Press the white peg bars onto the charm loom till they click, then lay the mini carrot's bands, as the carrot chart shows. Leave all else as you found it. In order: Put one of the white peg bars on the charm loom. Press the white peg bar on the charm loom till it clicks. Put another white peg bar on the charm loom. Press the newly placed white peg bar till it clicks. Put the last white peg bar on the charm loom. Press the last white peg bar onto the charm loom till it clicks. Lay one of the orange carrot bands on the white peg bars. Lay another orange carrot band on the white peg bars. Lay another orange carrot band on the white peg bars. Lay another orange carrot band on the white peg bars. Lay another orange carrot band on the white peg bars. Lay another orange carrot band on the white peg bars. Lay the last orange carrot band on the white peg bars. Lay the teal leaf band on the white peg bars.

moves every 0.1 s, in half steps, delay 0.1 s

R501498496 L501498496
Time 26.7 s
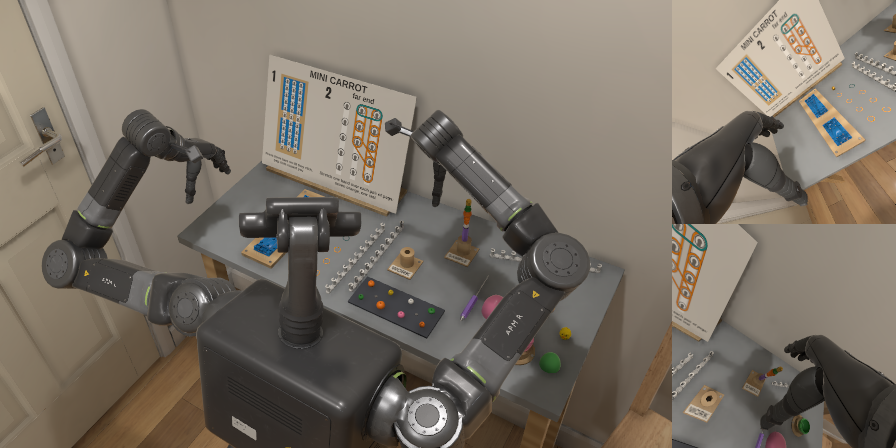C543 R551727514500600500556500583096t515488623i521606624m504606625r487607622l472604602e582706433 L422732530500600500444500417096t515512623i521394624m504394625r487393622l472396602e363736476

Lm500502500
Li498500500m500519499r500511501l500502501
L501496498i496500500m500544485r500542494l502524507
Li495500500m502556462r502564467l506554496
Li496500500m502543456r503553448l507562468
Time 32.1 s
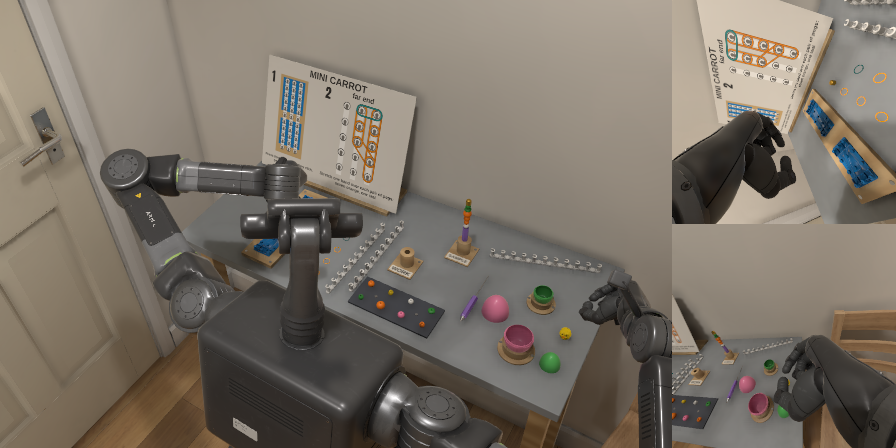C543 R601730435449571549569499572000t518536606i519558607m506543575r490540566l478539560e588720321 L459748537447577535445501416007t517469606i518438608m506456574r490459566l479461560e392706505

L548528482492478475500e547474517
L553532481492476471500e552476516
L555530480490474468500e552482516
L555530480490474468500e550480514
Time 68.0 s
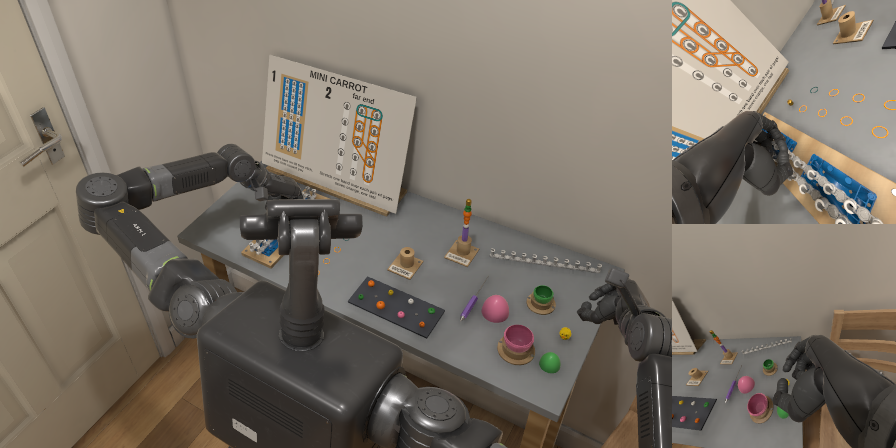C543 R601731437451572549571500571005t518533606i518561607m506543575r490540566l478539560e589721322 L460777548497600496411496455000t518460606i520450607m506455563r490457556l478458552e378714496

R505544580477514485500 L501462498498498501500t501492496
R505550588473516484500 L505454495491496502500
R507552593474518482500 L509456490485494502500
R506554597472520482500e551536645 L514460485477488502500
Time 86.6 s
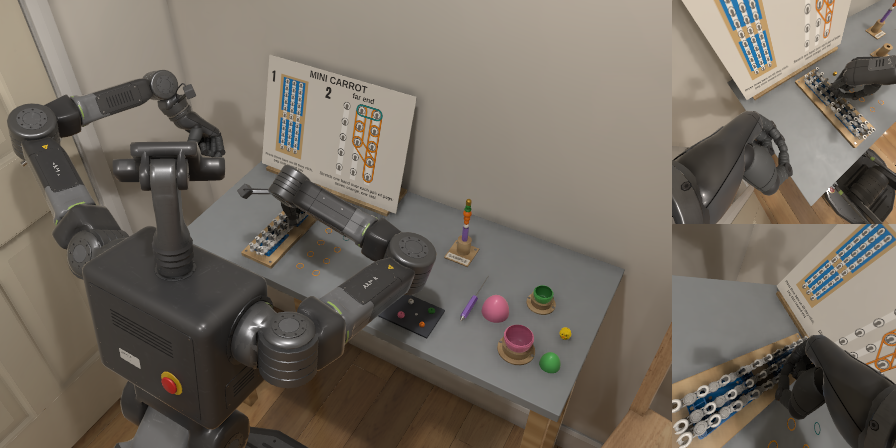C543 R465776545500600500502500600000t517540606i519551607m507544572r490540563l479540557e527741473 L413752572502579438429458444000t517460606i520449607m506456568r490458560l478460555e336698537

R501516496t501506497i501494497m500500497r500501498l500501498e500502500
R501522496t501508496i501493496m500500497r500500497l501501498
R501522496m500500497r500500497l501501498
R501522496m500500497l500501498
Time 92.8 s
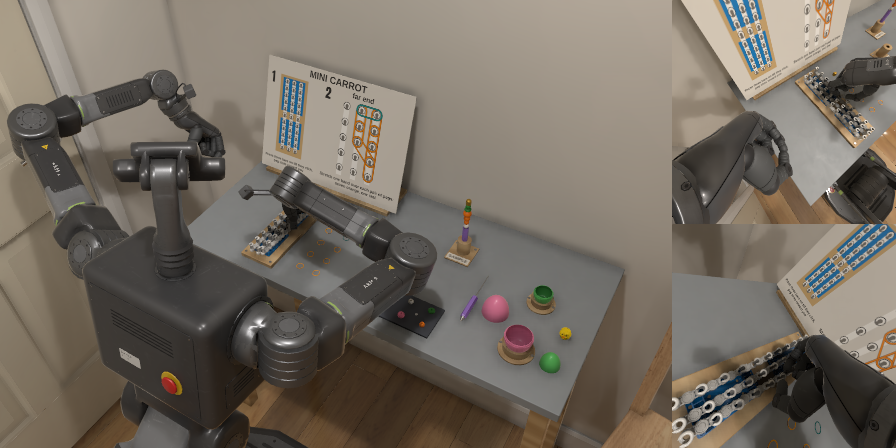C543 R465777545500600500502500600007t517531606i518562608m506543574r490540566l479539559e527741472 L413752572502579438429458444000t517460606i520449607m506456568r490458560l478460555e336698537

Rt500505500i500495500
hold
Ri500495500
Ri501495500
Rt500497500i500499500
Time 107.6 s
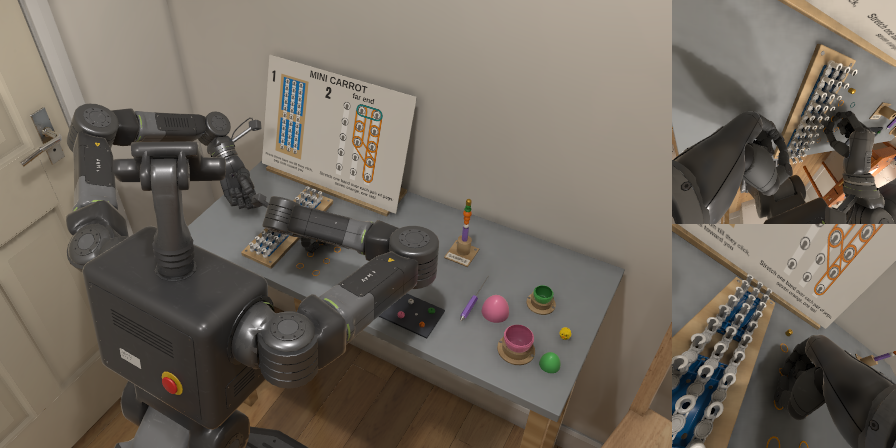C543 R480787532503600503568496573000t518538606i519555608m507543574r491540566l479539559e529736472 L441767552541505409490401490000t517460606i519449607m506456568r490458560l478460555e359709551

Rt500504500i501495499
Rt500504500i499500500
Rt500504500
Rt500504500
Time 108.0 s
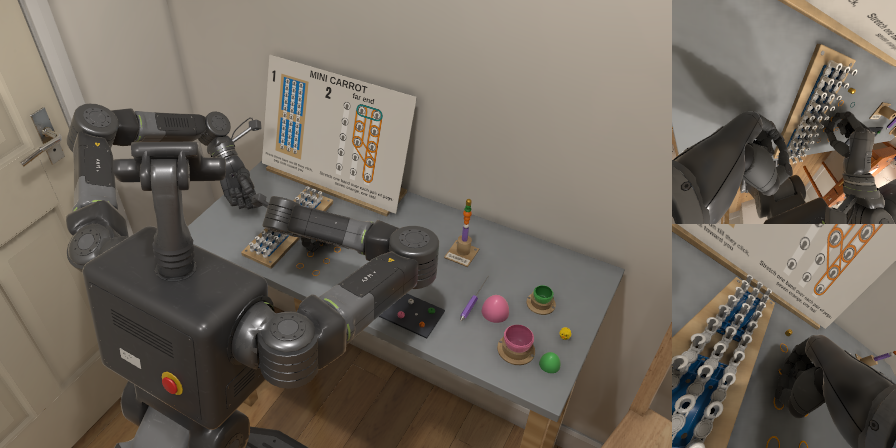C543 R480787532503600503568496573000t518541607i519553608m507543574r491540566l479539559e529736472 L441767552541505409490401490000t517460606i519449607m506456568r490458560l478460555e359709551

Rt500504500
Rt500505500i500499500
Rt500501499i500498499
Rt500504497i501495498m500500499r500501498l500500499
Rt501506495i502492496m500500497r500500497l500500497
Rt501508495
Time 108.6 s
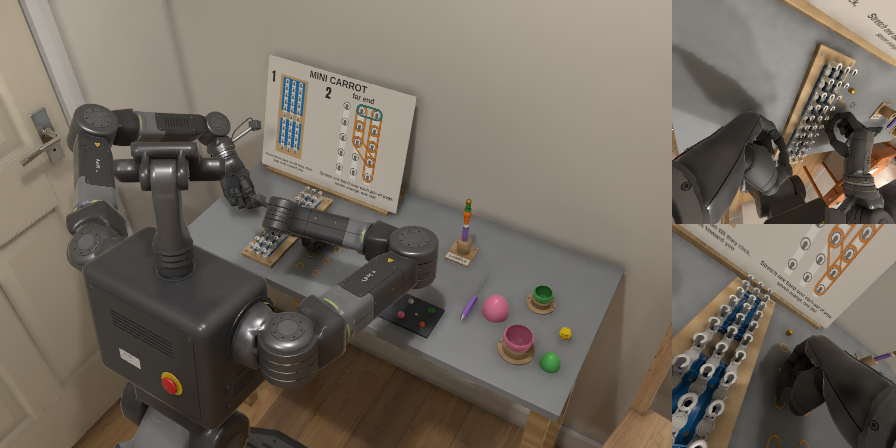C543 R479787532503600503568496573000t518543607i519554608m507543573r491540565l479539559e529736472 L441767552541505409490401490000t517460606i519449607m506456568r490458560l478460555e359709551

Rm500500497r500500497
Ri500493496m500500497r500500497l501501498
Rm500500497l501501498
Rm500500497r499500497l501501498
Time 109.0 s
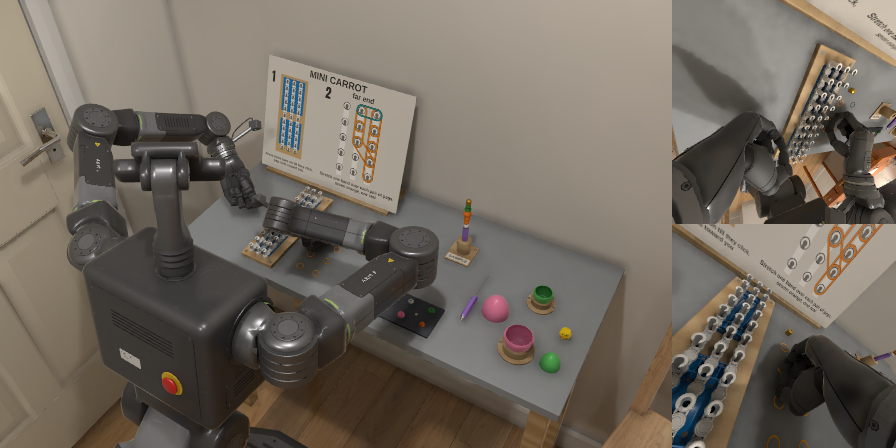C543 R479787532503600503568496573000t518543606i519553608m507543569r491540562l479540556e529736472 L441767552541505409490401490000t517460606i519449607m506456568r490458560l478460555e359709551

Rm500500497l500500498
Rm500500497r500500497l500500498
Rm500500497r500501497l500500498
Rm500500497
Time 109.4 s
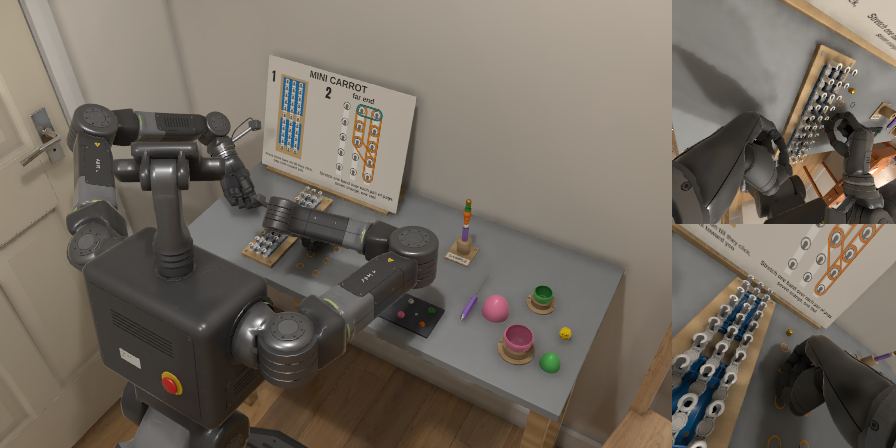C543 R479787532503600503568496573000t518543606i519553608m507544566r490540559l479540553e529736472 L441767552541505409490401490000t517460606i519449607m506456568r490458560l478460555e359709551

Rm500501498l500501499
Rr500501499l500501499
Rm500501499r500501499
R501500496t500506496i501494497l500501499
R501496496t500505497i501495498r499502499
R501492496t500504498i501496498 Li500501499
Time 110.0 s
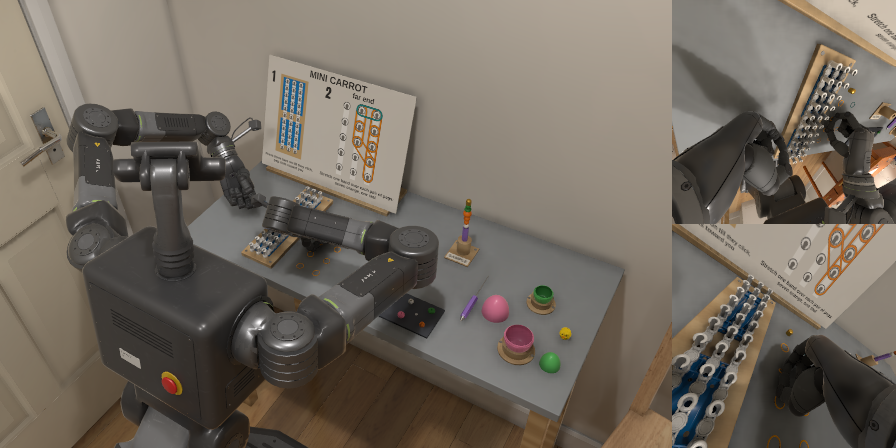C543 R479787532503600503568496573000t518543606i519553608m507545563r490541556l478542551e529736472 L441767552541505409490401490000t517460606i519449607m506456568r490458560l478460555e359709551

R501488496t500504498m500500501r500501501l500500501
R501486498t500503498i500497498m500500502l501499502
R501486498m500499503r500499503
R499486498i500497499m500499503l501499502
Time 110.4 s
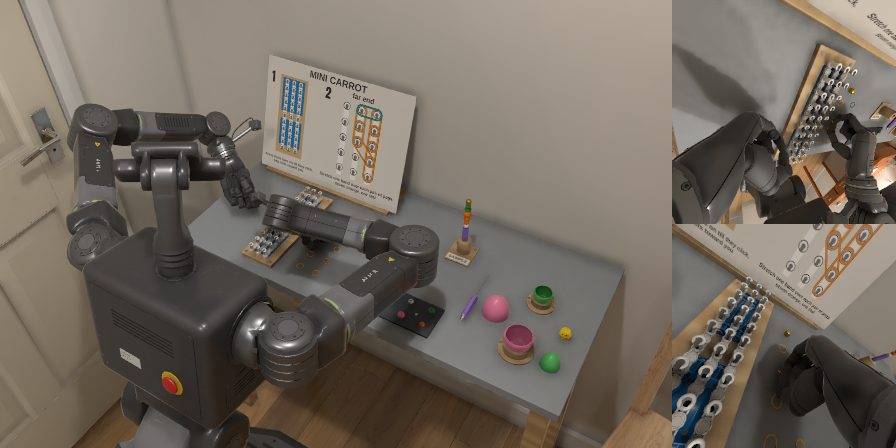C543 R479785532503600503568496573000t518542607i519553608m507545564r490543557l478541552e529735472 L441767552541505409490401490000t517460606i519448607m506456568r490458560l478460555e359709551

Rt500503499m500500503r500499502l500499502
Rm500500503r500499502l500499502
Ri500498499
Rt500503498r500500502
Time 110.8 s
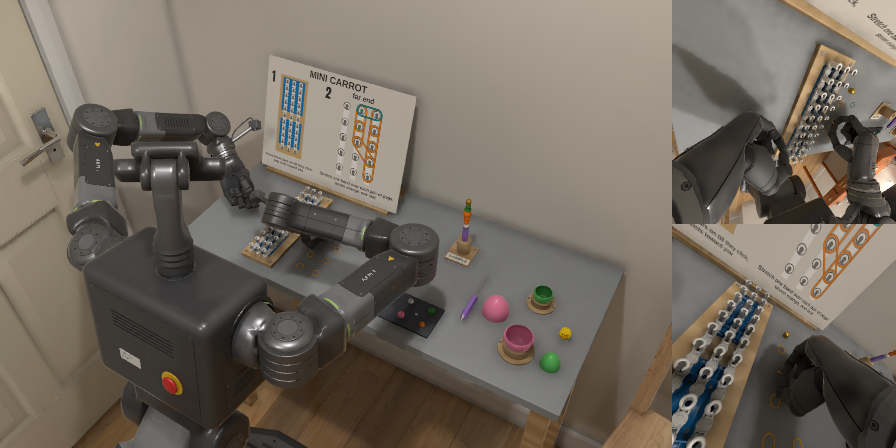C543 R479784532503600503568496573000t518542607i519553608m507544568r490541560l478540554e529734472 L441767552541505409490401490000t517460606i519448607m506456568r490458560l478460555e359709551

Rm500500501l501500501 Li501502499
hold
R501492498t501505497i501495497
R501486498t501507496i501493496m500500499r500500498l500501499e499486502
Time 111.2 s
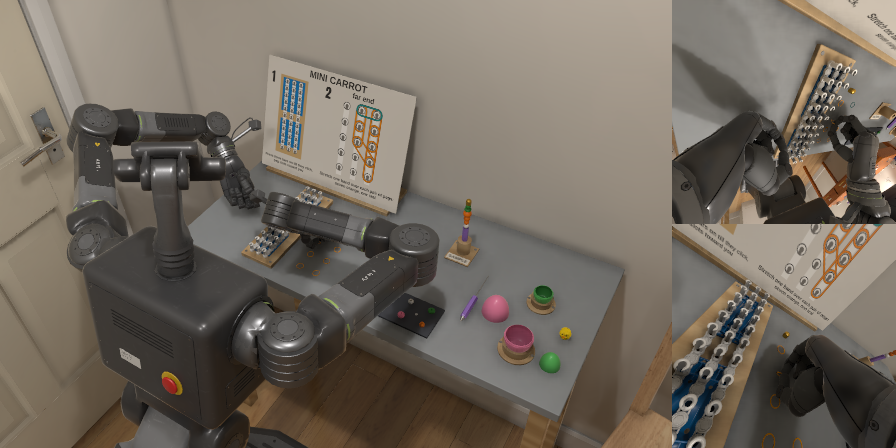C543 R479784532503600503568496573000t517542607i519553608m507544569r490541561l479540556e529734472 L441767552541505409490401490000t517460606i520448607m506456568r490458560l478460555e359709551

R501478498t501508495m500500497r500500497l500500498
R501478498
R501482498m500500497r500501497l500501498
Rm500500497l500501498
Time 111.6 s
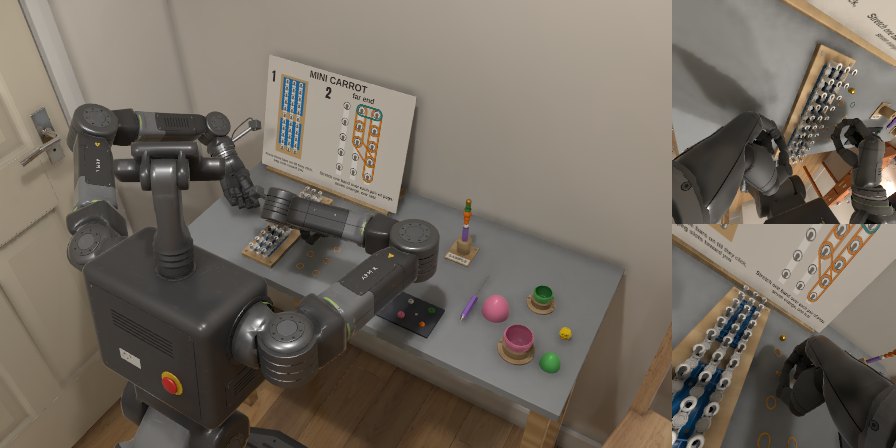C543 R479780532503600503568496573000t518543607i519553608m507544566r490541559l479540554e529732472 L441767552541505409490401490000t517460606i520449607m506456568r490458560l478460555e359709551

Rr500501498
Rm500501498r499501498l500501498
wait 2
R498484508499500502500
R494468521497500503500
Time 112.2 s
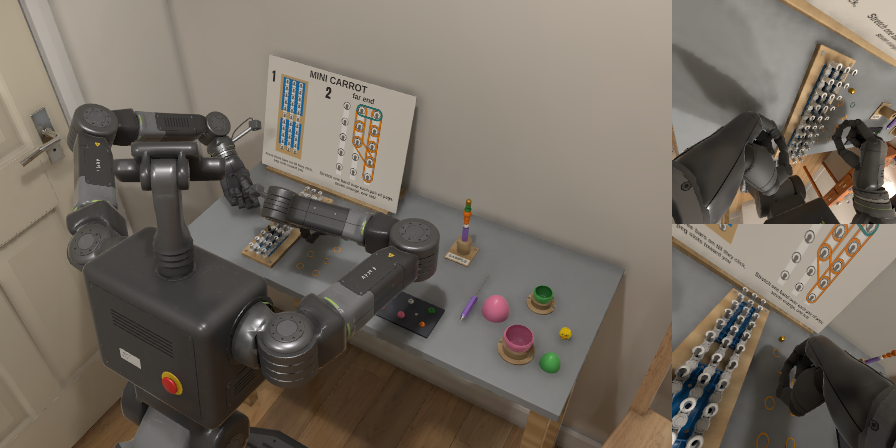C543 R479779532503600503568496573000t518543607i519553608m507545563r490543556l478542551e529731472 L441767552541505409490401490000t517460606i520449607m506456568r490458560l478460555e359709551

R488456544497500503500
R485456562497500503500
R479472575
R478488579
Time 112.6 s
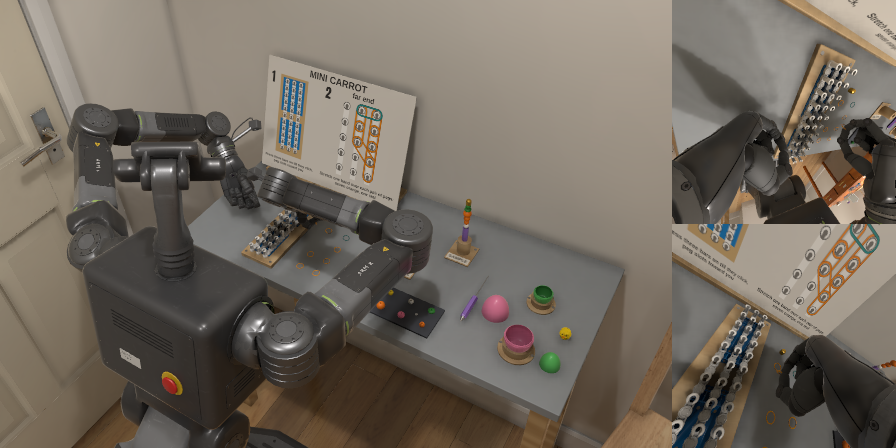C543 R477773540501600500568499573000t518543607i519553608m507545563r490543556l478542551e525728476 L441767552541505409490401490000t517460606i520449607m506456568r490458560l478460555e359709551

R481498567
R487498553e462492525
R494498528 Lt501498499
R498498508
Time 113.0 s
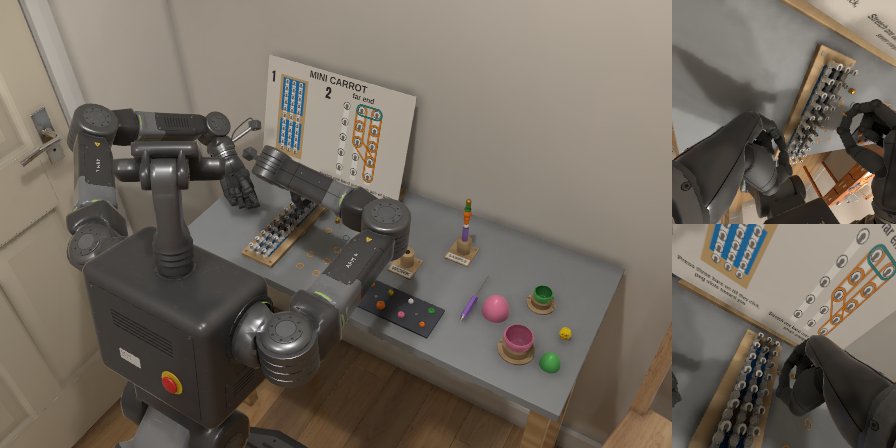C543 R473772554500600500568500573000t518543607i519553608m507545563r490543556l478542551e516727483 L441767553541505409490401490000t517460606i520449607m506456568r490458560l478460555e359709551

hold
Lt500498499
R501498498500500500500
hold
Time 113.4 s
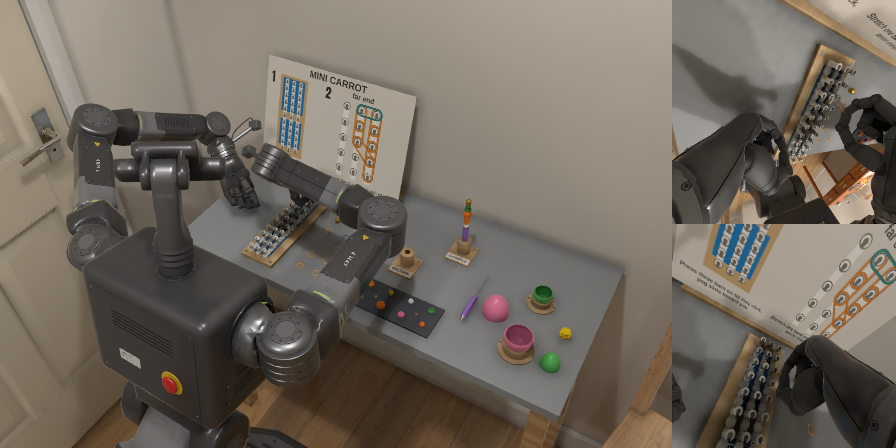C543 R473772555500600500568500573000t518543607i519553608m507545563r490543556l478542551e515726483 L441767552541505409490401490000t518460606i520449607m506456568r490458560l478460555e359709551

hold
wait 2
R501504496t500506496i501494497
R499510496t500505497i501495498
R499514496t500504498i501496498l500500501
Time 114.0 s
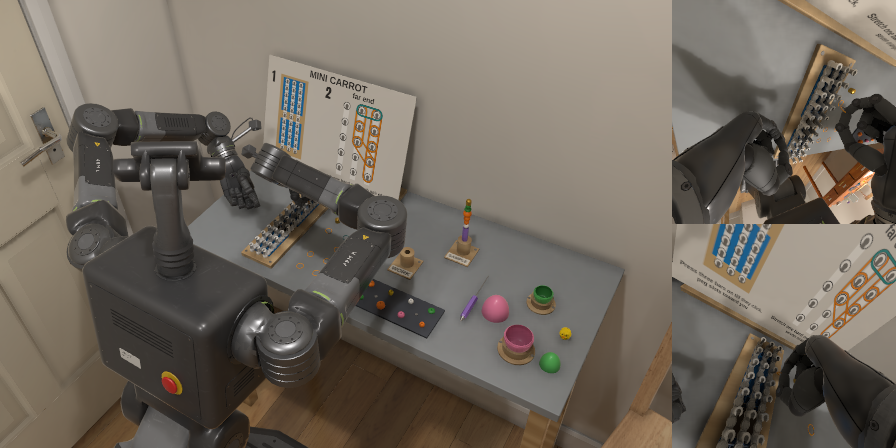C543 R473772555500600500568500573000t518543607i519553608m507545563r490543556l478542551e515726483 L441767552541505409490401490000t517460606i520449607m506456568r490458560l478460555e359709551

R501512498i501497498m499500502r500500501l501499501
R501512498t500503498r500499502l501499502
R501512498m500499503r500499503l501499502
R498506493i500497499m500499503r500499503l501499502
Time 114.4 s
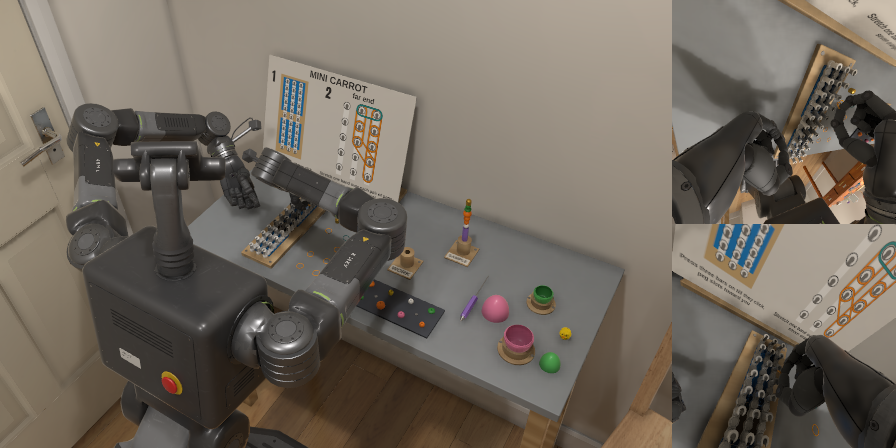C543 R473775555500600500568500573000t518543607i519553608m506545564r490542557l478541552e515728483 L441767552541505409490401490000t517460606i520449607m506456568r490458560l478460555e359709551

R494502490m500499503l501499502
R493498490m500500503r500499502
R493498490i500498499l500500502
R493496490t500503499
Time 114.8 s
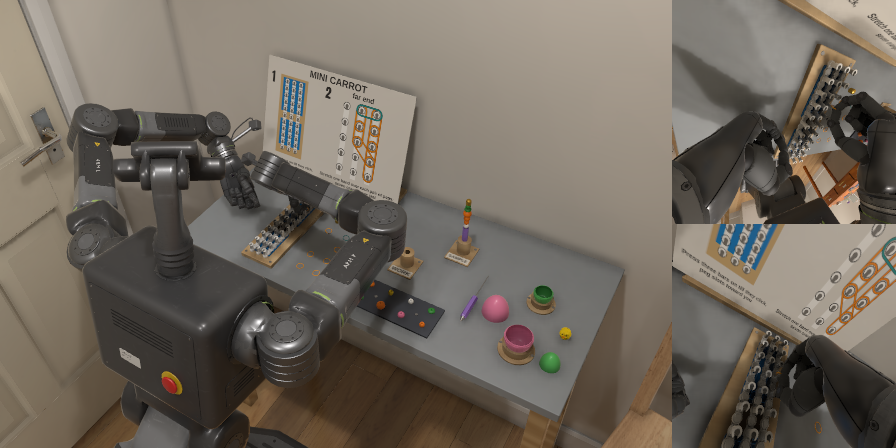C543 R472776554500600500568500573000t518542607i519553608m506543568r490541560l479540554e515729483 L441767552541505409490401490000t517460606i520449607m506456568r490458560l478460555e359709551

R494498490m500500501r500500501
hold
R499498496t500502498m500500501r500500501
hold
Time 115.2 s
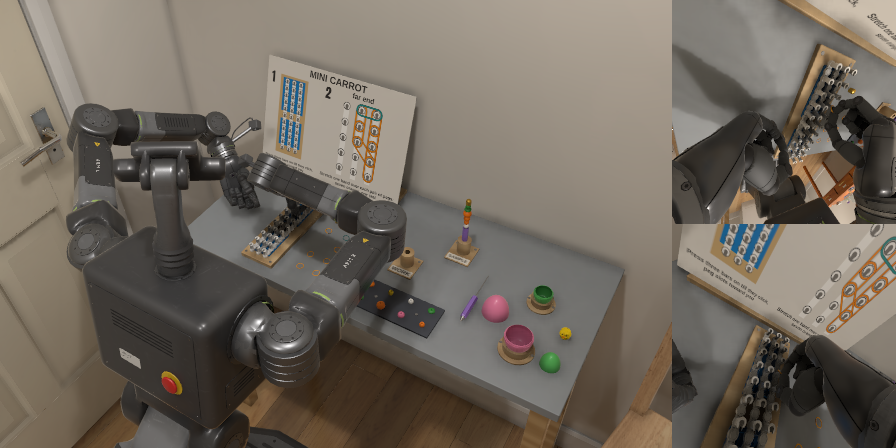C543 R471776553500600500568500573000t517542607i519553609m507544569r490541561l478540556e515729483 L441767552541505409490401490000t517460606i520449607m506456568r490458560l478460555e359709551

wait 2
R499498496
R498498493
R496498491
R494496490
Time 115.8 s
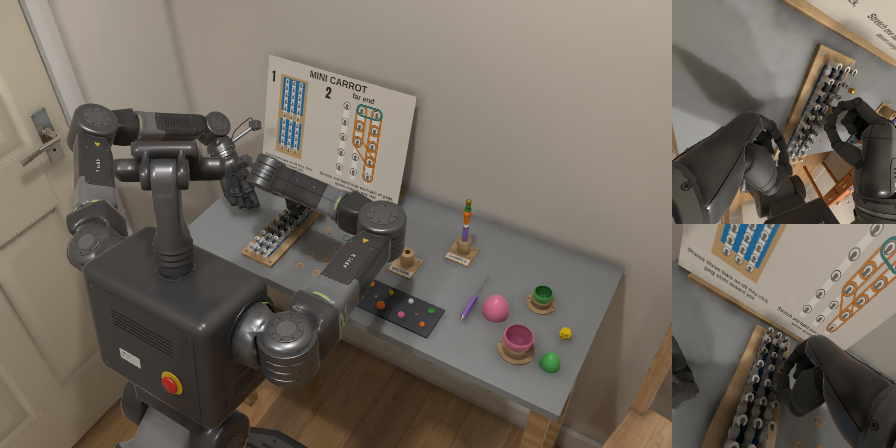C543 R470776552500600500568500573000t517542607i519553608m507544569r490541562l478540556e515729483 L441767552541505409490401490000t517460606i520449607m506456568r490458560l478460555e359709551

R494496490
R494496490
R494498490
R496498493
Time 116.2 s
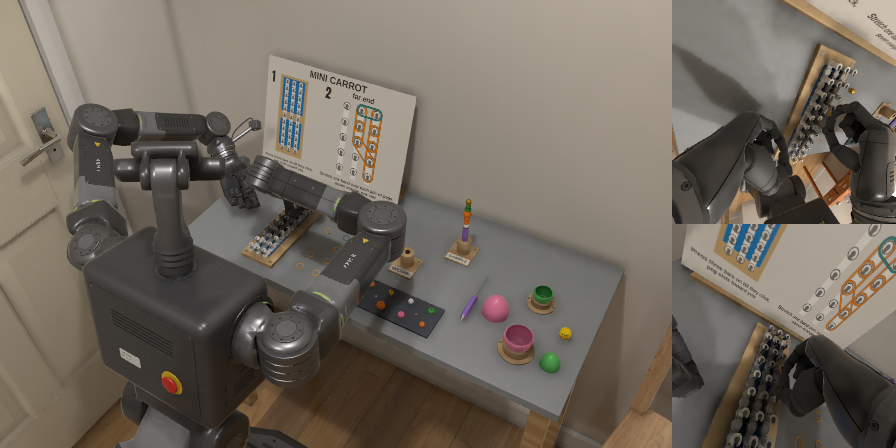C543 R469776551500600500568500573000t517542607i519554608m507544569r490541562l478540556e515729483 L441767552541505409490401490000t517460606i520449607m506456568r490458560l478460555e359709551

hold
R499496496
R499496496
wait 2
Rt501505497i501495497m500500501
R499496496t502509495i502492495m500500499r500500499l501500499
Rt502512493i503489493m500500497r500501497l501500498
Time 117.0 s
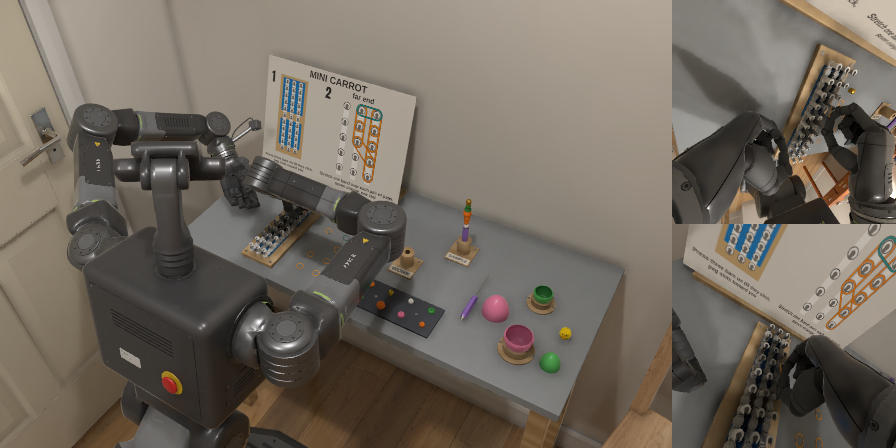C543 R469776550500600500568500573000t518542607i519553608m507544570r490541562l478540556e515729483 L441767552541505409490401490000t517460606i520449607m506456568r490458560l478460555e359709551

R499496496500498500500
R499496496500492500500m500500497r500501497l500501498
R499496496500486500500i502489494m500500497r500501497l500501498
R497496495502476501500
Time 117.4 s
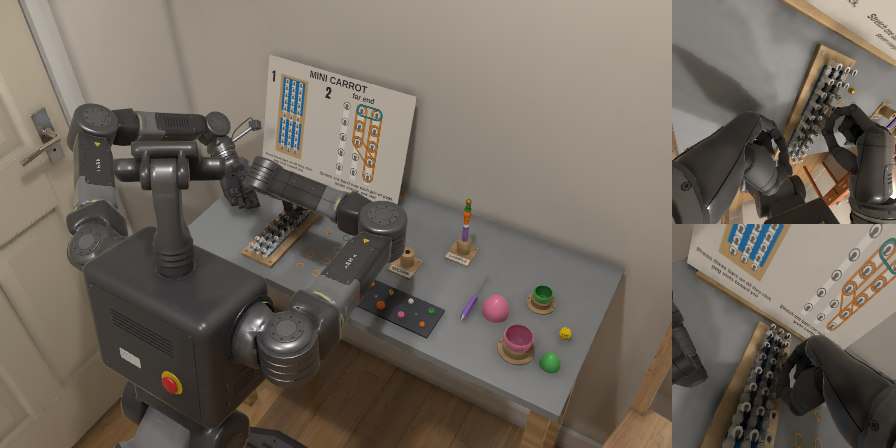C543 R468776550500600500566500575000t518544606i519553608m507544566r490542559l479541553e515729483 L441767552541505409490401490000t517460606i520448607m506456568r490458560l478460555e359709551

R498496493502468501500m500501498r500501498l500501498e525494484
R498496493500462500500m500501498
R498496493500460500500
R497498495500460500500i501489493
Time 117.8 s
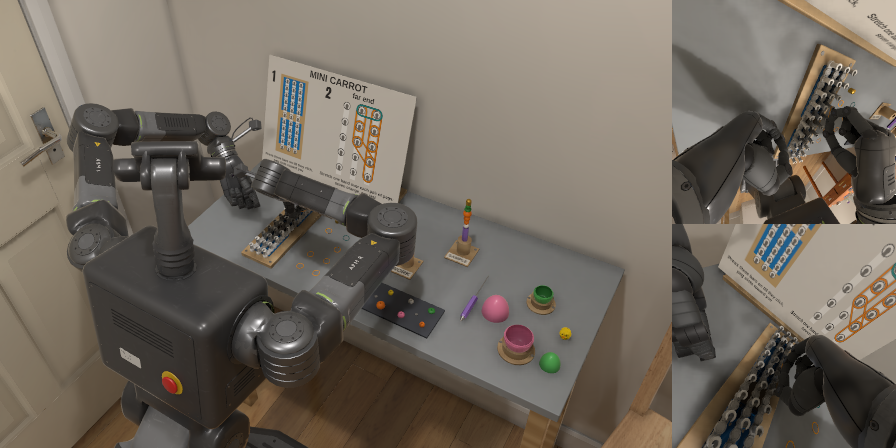C543 R468776550500600500548500588000t518543607i520553608m507545563r490543556l478542551e519728480 L441767552541505409490401490000t517460606i520449607m506456568r490458560l478460555e359709551

R497498495500460500500
R498496493500460500500
R498496493502460501500
R495496495501460502500e524500480
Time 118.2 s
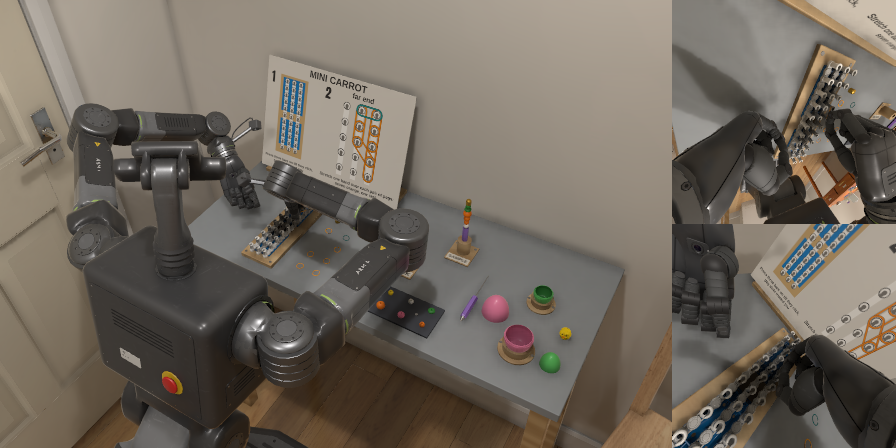C543 R468776549501600500522500598000t518544607i520553608m507545563r490543556l478542551e525729476 L441767552541505409490401490000t517460606i520449607m506456568r490458560l478460555e359709551

R495496495499458502500
R495496495500460500500
R495496495502462501500
R495498495501466502500
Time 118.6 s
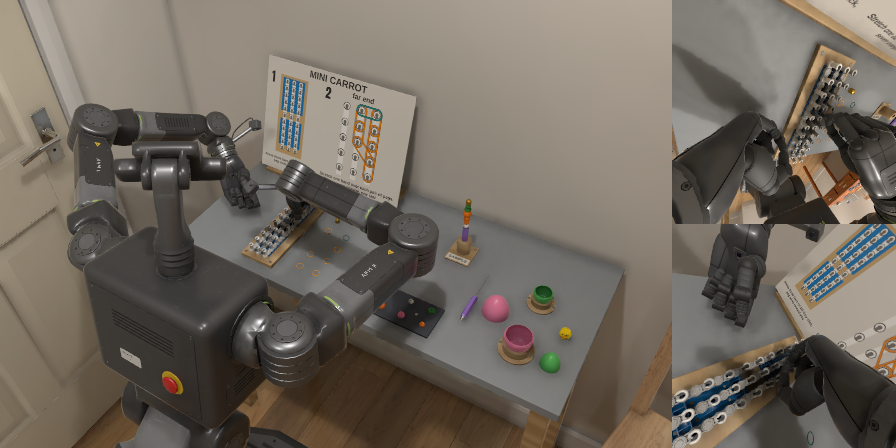C543 R467776549501600500495500600000t518544607i520553608m507545563r490543556l478542551e529729473 L441767552541505409490401490000t517460606i520449607m506456568r490458560l478460555e359709551

R495496495499474502500
R495498495500484500500
hold
R497498495
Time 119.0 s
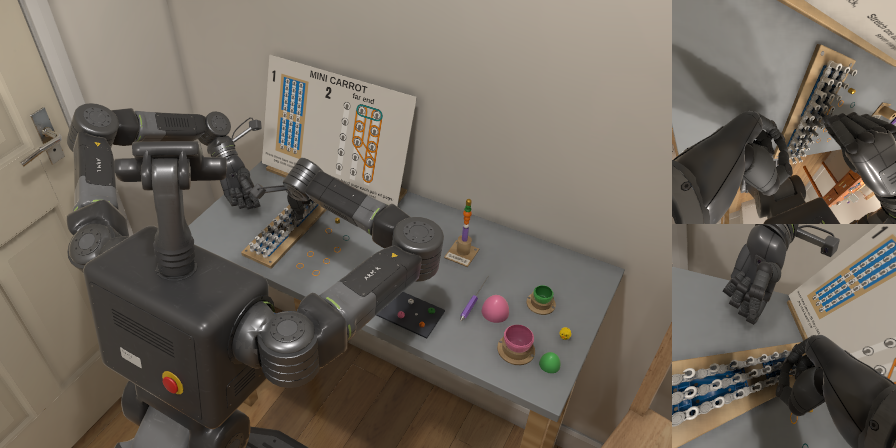C543 R467776549500600500480500598000t518544607i520553608m507545563r490543556l478542551e530730471 L441767552541505409490401490000t517460606i520449607m506456568r490458560l478460555e359709551

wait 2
R497498495501492502500
R497498495505484504500
R496498493507478504500
R494498492511472505500
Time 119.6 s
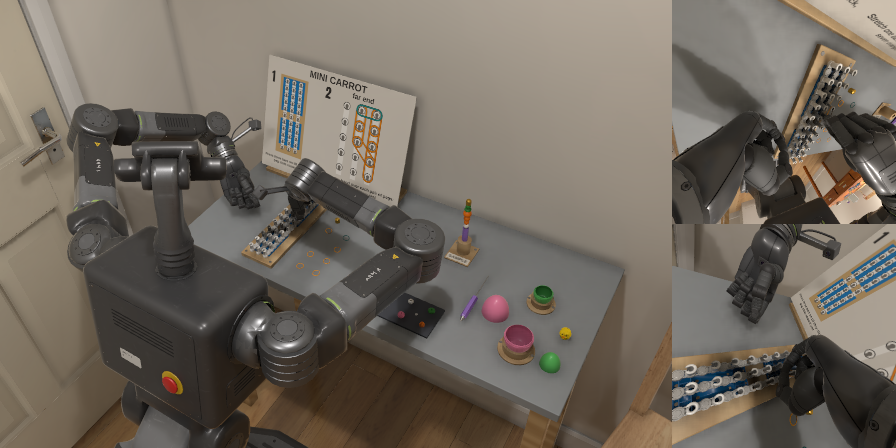C543 R467776549499600502475498597000t518543607i520553608m507545563r490543556l478542551e531731470 L441767553541505409490401490000t517460606i520448607m506456568r490458560l478460555e359709551

R493498494511466505500
R493498494510466507500e516512481
R493498494510466507500
R496498493512468508500 Lt500499499
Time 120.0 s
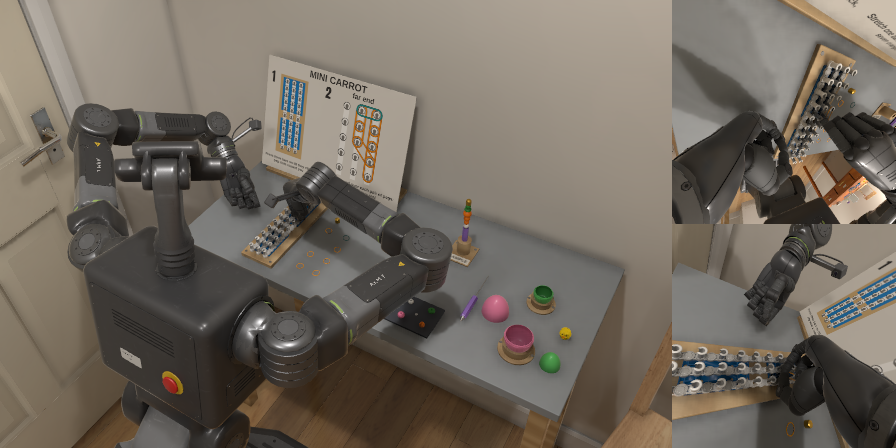C543 R466776549495600508455491589000t518544607i520553608m507545563r490543556l478542551e534734467 L441767552541505409490401490000t517460606i520448607m506456568r490458560l478460555e359709551

R494498492511472505500 L501496496
R496498493507478504500
R493498494503486503500
hold
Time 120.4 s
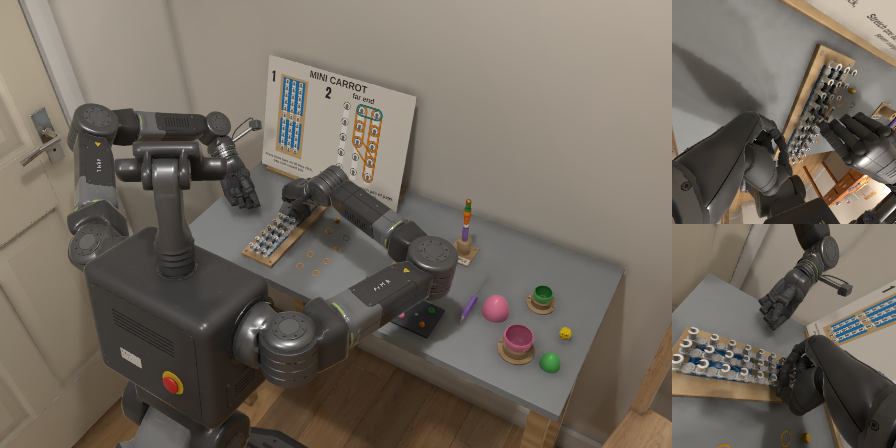C543 R466776549490599513440483578000t518544607i520553608m507545563r490543556l478542551e536736464 L441767552541505409490401490000t517460606i520449607m506456568r490458560l478460555e359709551

hold
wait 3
R495498495500498500500
R495496495497492497500 Lt501498499
R493496494493484494500
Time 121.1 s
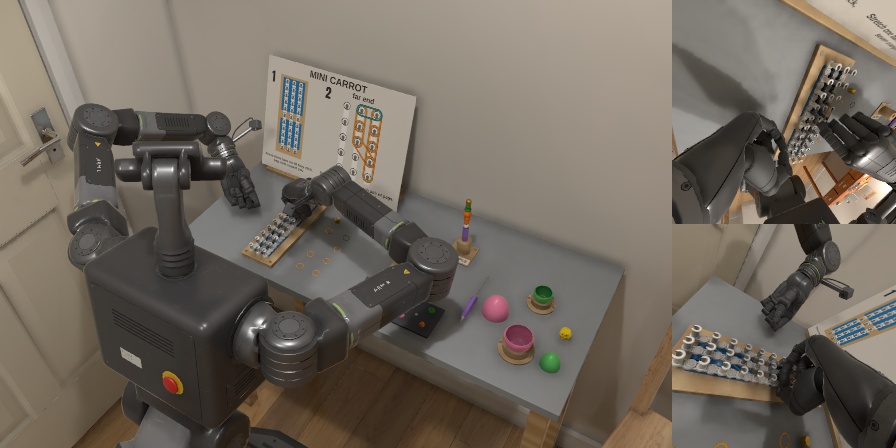C543 R466776549489598514438482577000t518543607i520553608m507545563r490543556l478542551e536737464 L441767552541505409490401490000t517460606i520449607m506456568r490458560l478460555e359709551

R493496494490476491500
R494498492489470489500
R494496492490472491500
R492496492492476492500
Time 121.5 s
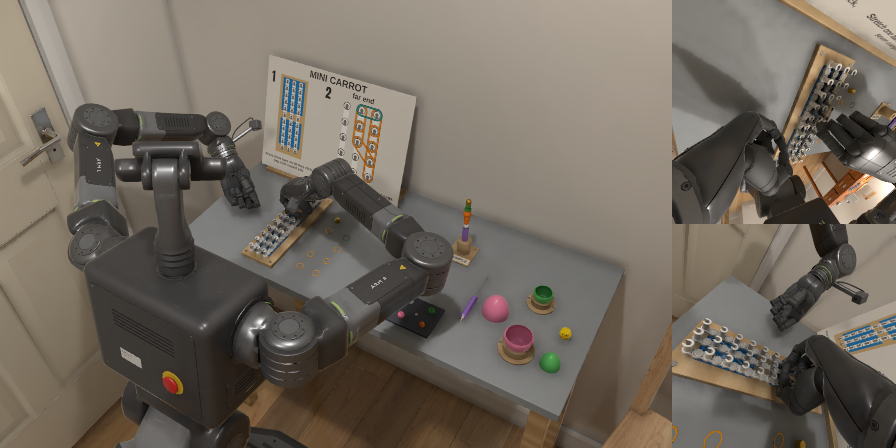C543 R466776548493600507427490568000t518543607i520553608m507545563r490543556l478542551e534735467 L441767552541505409490401490000t518460605i520449607m506456568r490458560l478460555e359709551

R492498492493484494500
R493500494
R495502495
R496502493
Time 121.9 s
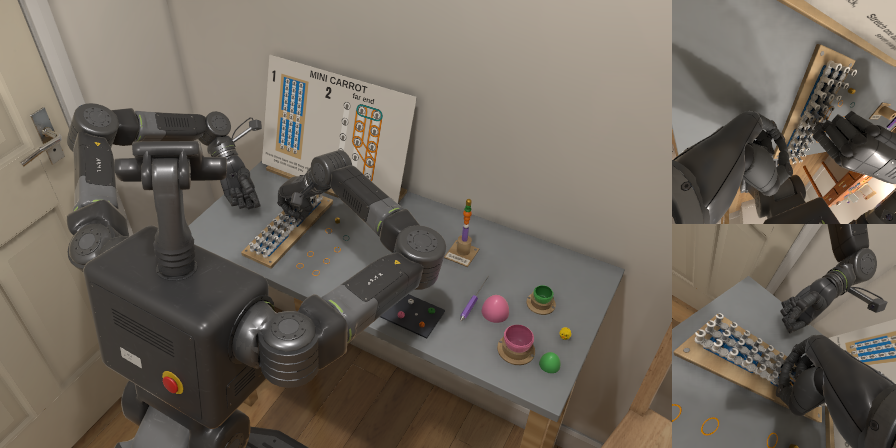C543 R466776548497600503420496559000t518543607i520553608m507545563r490543556l478542551e531735470 L441767552541505409490401490000t518460605i520449607m506456568r490458560l478460555e359709551

R494502492
R494502492
hold
hold
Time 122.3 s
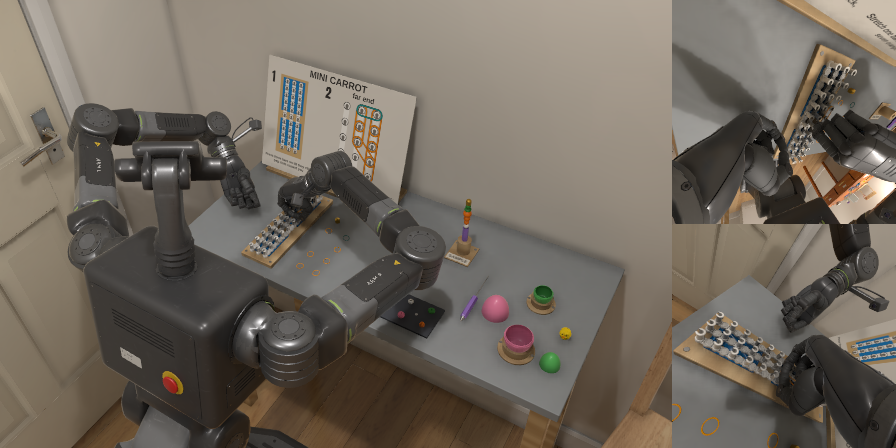C543 R466777548497600503420496559000t518543607i520553608m507545563r490543556l478542551e531735470 L441767552541505409490401490000t518460605i520449607m506456568r490458560l478460555e359709551

R496500493
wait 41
R498498491500498500500
R501498490
R501498488
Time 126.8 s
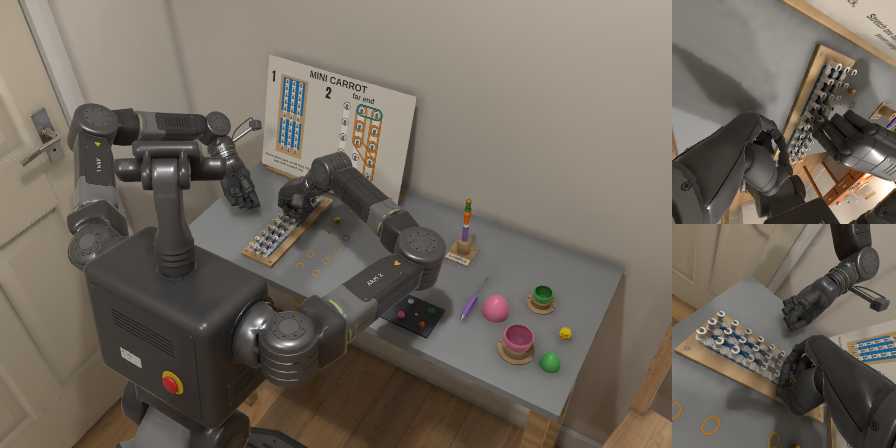C543 R466777548497600503419496559000t518543607i520553608m507545563r490543556l478542551e531735470 L441767552541505409490401490000t518460605i520449607m506456568r490458560l478460555e359709551

R501498488498498501500
R503498488
R503500488
R504500487500498500500
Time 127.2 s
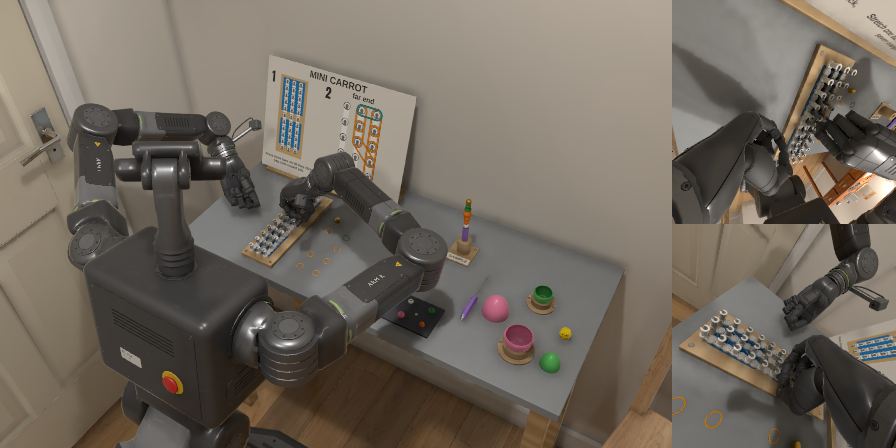C543 R467777547497600502419496558000t518543607i520553608m507545563r490543556l478542551e532736469 L441767552541505409490401490000t518460605i520449607m506456568r490458560l478460555e359709551

R504500487
R503500488e502496499
hold
hold
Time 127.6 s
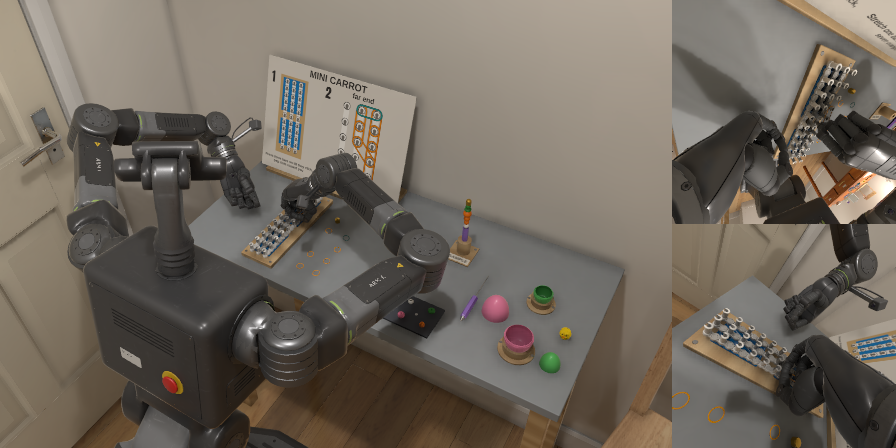C543 R468777547497600503418496558000t518544607i520553608m507545563r490543556l478542551e533736468 L441767552541505409490401490000t518460605i520449607m506456568r490458560l478460555e359709551

Li500502499
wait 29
Li500501499
hold
hold
hold
hold
hold
hold
hold
hold
hold
hold
hold
hold
R498500493498498499500
R498502493498496499500
